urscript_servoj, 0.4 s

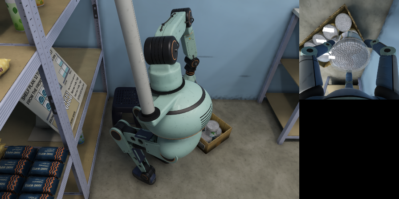R joints 74 82 81 46 18 -38, 53 -498 283, 0 -1 -100, 17 -99 1, 80, tips 0 -47 147, 43 24 146, -41 23 146. Torso joints 22. Base. Camera -489 778 1393, 42 -62 -66, -82 -58 2
servoj([1.2854, 1.4259, 1.4089, 0.8063, 0.3219, -0.6566])
rq_move(112)
set_thumb([0.000, -0.047, 0.147])
set_index([0.043, 0.024, 0.146])
set_middle([-0.041, 0.023, 0.146])
set_torso([0.022])
set_base([0.000, 0.000, 0.0000])

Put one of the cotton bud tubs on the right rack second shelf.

servoj([1.2621, 1.4013, 1.4320, 0.7936, 0.3179, -0.6045])
rq_move(139)
set_thumb([0.000, -0.034, 0.144])
set_index([0.026, 0.015, 0.144])
set_middle([-0.024, 0.014, 0.143])
